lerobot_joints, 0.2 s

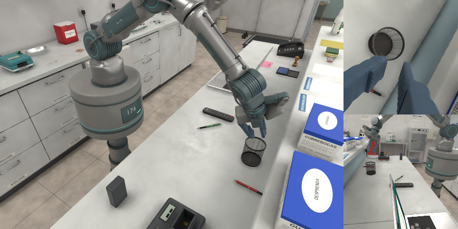R joints 6 51 78 38 43 36, 750 34 1092, 26 40 -88, 88 28 38, 23. Torso joints 371. Camera 802 -647 1613, -43 68 -59, 84 54 0
{"j1.pos": 5.7, "j2.pos": 51.1, "j3.pos": 78.3, "j4.pos": 38.1, "j5.pos": 43.4, "j6.pos": 36.4, "grip.pos": 26, "t1.pos": 370.7}

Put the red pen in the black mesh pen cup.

{"j1.pos": 7.9, "j2.pos": 51.0, "j3.pos": 82.3, "j4.pos": 49.7, "j5.pos": 40.0, "j6.pos": 31.6, "grip.pos": 26, "t1.pos": 370.6}
